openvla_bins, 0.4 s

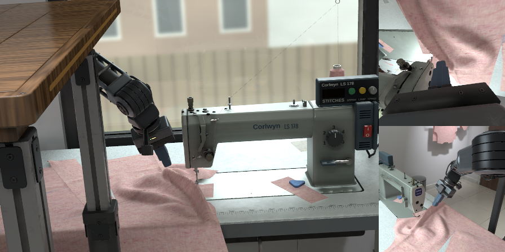R -61 88 1633, 31 68 66, -93 37 6, 0. Camera 693, -6 -95 -31

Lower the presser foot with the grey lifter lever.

116 115 165 95 169 103 0
